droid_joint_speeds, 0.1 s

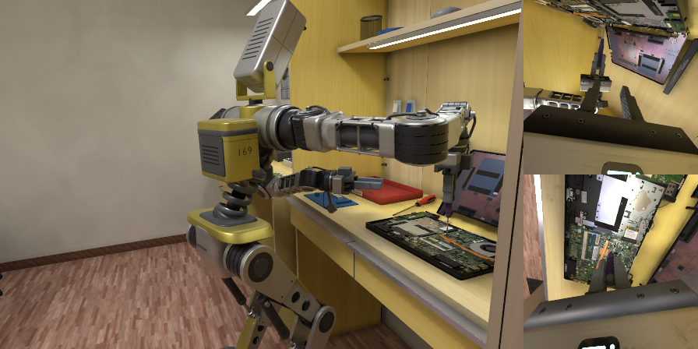R joints 100 98 -95 116 91 -95 98, 306 -451 126, 0 0 -100, 99 17 0, 13. L joints 32 -3 -89 108 -34 -42 62, 260 -273 140, 46 -89 0, 89 46 0, 36. Torso joints 312. Base. Camera -572 -837 399, 58 78 -22, 80 -60 -5

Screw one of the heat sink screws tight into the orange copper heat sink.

[-0.16, 0.00, 0.14, 0.01, 0.01, 0.03, 2.25, 1.00, 0.00, 0.00, 0.00, 0.00, 0.00, 0.00, 0.00, 0.67, 0.000, 0.000, 0.000, 0.00]
